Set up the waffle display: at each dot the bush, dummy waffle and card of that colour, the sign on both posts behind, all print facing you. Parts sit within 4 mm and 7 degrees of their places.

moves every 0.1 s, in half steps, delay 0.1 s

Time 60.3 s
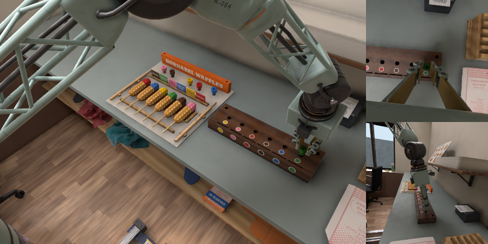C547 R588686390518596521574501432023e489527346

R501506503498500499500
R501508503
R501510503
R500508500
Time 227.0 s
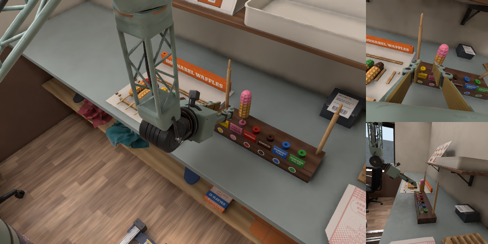C547 R521671423550556566582493444041e467506360

R456510539461500518500
R453510540460500519500
R453510540462502520500
R452510542465504519500
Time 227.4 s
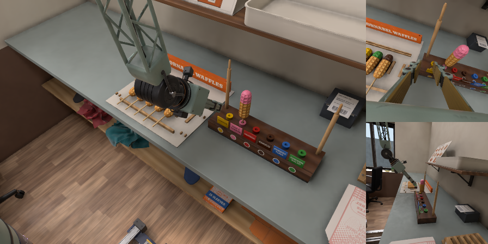C547 R512674431541577549584490446041e449495370

R453510540464504521500
R451510539466504522500
R453512540468506523500
R453512540471506526500
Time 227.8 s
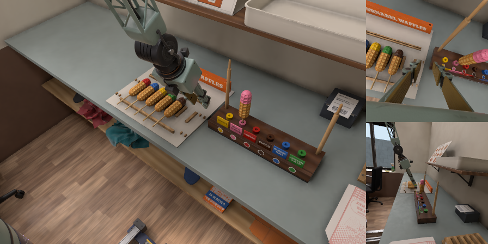C547 R501676440529592528583490445041e438493380

R456512539472508527500
R453514540472508527500
R456514539474508528500
R457514536478508529500
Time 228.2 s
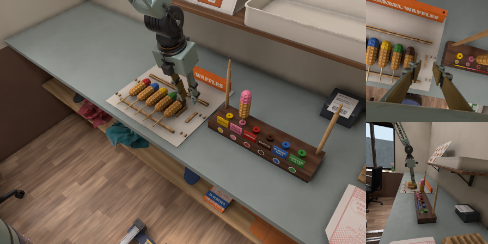C547 R492678449510599507581495442041e436499391

R458514534480508530500
R460518535480508530500
R463530534481506531500
R467540529485504528500
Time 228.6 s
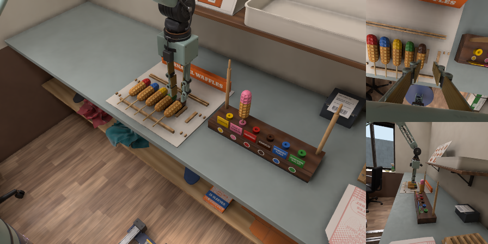C547 R483681457489599491578503437041e440512402

R479542517491504520500
R491534505495502511500
R499520497
hold
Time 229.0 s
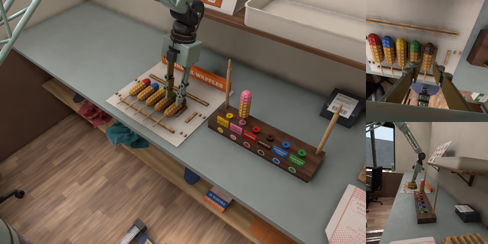C547 R480688459479597486576507436041e444522408

hold
hold
R502514501
R501524503
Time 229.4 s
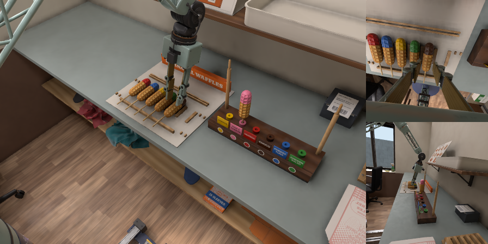C547 R480689459479597486576507436041e444523408

R499532502
R497528501
R497528501
R499524502
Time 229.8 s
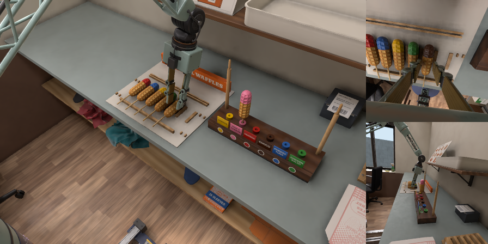C547 R480695460479597486576508436041e446527410

R499518502
R500512500
R500508500
R500506500
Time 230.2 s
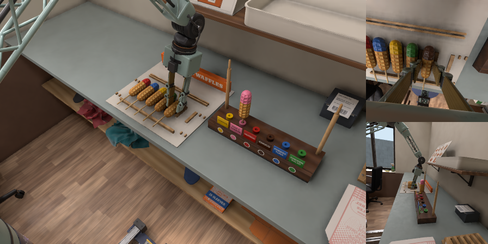C547 R480698460479597486576508436041e446529411

hold
R500500500500502500492
hold
R500500500
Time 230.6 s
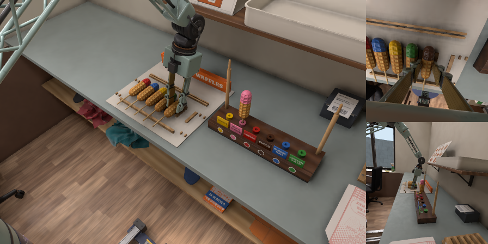C547 R480699460479597487576508435037e447529411

hold
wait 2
R501482498
R502464496
R506442492503498499500
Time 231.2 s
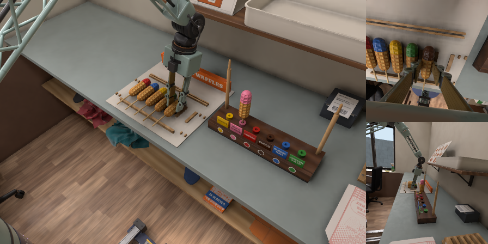C547 R480695459479597487576508435037e446526409

R513434486505498494500
R526434461507498484500
R538444440512498475500
R547456431516496470500
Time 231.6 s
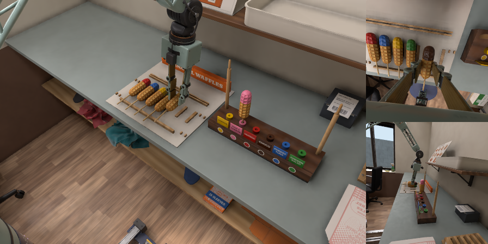C547 R485682452490599493577503437037e441510399

R549464432516494470500
R551468436516494470500
R554468439519494469500
R557468442520494470500
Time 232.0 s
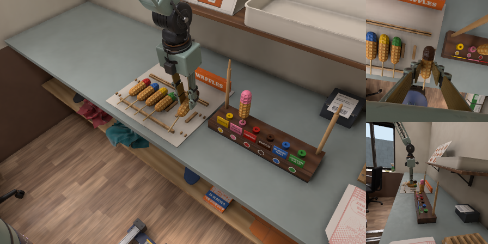C547 R496675438512599508580495440037e437494383

R561468444522496471500
R562466447523496473500
R564466450526496477500
R567464454528498478500
